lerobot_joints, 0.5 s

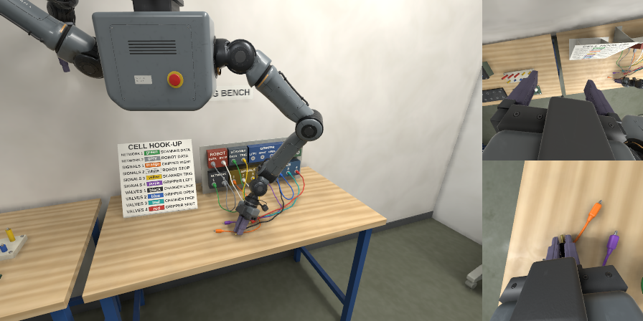R joints -2 52 -70 89 -39 -11 -34, 34 -234 24, -35 40 -85, 76 65 0, 13. L joints 38 137 -11 135 -77 47 123, 243 439 685, 10 -1 -99, 2 -100 2, 94. Torso joints 701. Base. Camera -850 -263 714, 93 2 -38, 2 -100 0
{"right_j1.pos": -1.7, "right_j2.pos": 52.5, "right_j3.pos": -70.0, "right_j4.pos": 89.2, "right_j5.pos": -38.9, "right_j6.pos": -11.0, "right_j7.pos": -33.5, "right_grip.pos": 14, "left_j1.pos": 37.9, "left_j2.pos": 136.9, "left_j3.pos": -11.5, "left_j4.pos": 134.8, "left_j5.pos": -76.7, "left_j6.pos": 47.1, "left_j7.pos": 123.2, "left_grip.pos": 100, "t1.pos": 701.2, "forward.pos": 0.0, "left.pos": 0.0, "turn_left.pos": 0.0}

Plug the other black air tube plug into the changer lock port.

{"right_j1.pos": -5.8, "right_j2.pos": 66.6, "right_j3.pos": -61.8, "right_j4.pos": 99.3, "right_j5.pos": -34.8, "right_j6.pos": -1.8, "right_j7.pos": -18.0, "right_grip.pos": 0, "left_j1.pos": 37.8, "left_j2.pos": 136.9, "left_j3.pos": -11.5, "left_j4.pos": 134.8, "left_j5.pos": -76.7, "left_j6.pos": 47.1, "left_j7.pos": 123.2, "left_grip.pos": 100, "t1.pos": 701.3, "forward.pos": -0.1, "left.pos": -0.1, "turn_left.pos": 0.0}
